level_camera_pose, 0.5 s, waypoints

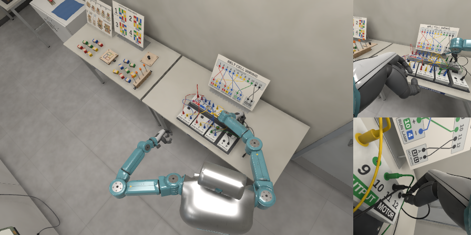R 306 1475 570, 44 83 -36, 70 -6 71, 1, tips 16 35 125, 16 57 126, 7 45 64. L -203 1326 425, 71 71 -5, -7 0 -100, 9, tips 18 -30 106, 18 -64 108, 6 -43 74. Base. Camera 2387, -12 91 39, 99 13 0
R577869392544583464570494571001t500500500i500500500m500500500 L449831356571571495493500400009t500500500i500500500m500500500 B500500500

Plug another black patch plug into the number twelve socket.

R577870392544583464570494571000t501515495i502484494 L449832356571571495493500400009
